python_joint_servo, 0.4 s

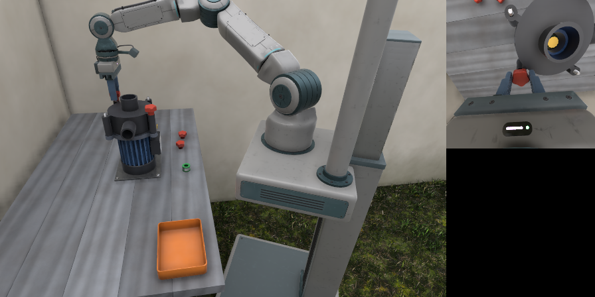R joints 34 58 66 76 -52 78 -172, 665 2 1024, 0 0 -100, -39 92 0, 36. Torso joints 561. Base. Camera 30 814 1401, 24 -82 -52, -96 -29 2
arm.servo_j([0.586, 1.011, 1.147, 1.332, -0.909, 1.358, -2.996])
arm.gripper.move(0.036)
torso.move(0.561)
base.move(0.000, 0.000, 0.000)

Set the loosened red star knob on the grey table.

arm.servo_j([0.574, 0.995, 1.115, 1.328, -0.882, 1.344, -2.846])
arm.gripper.move(0.047)
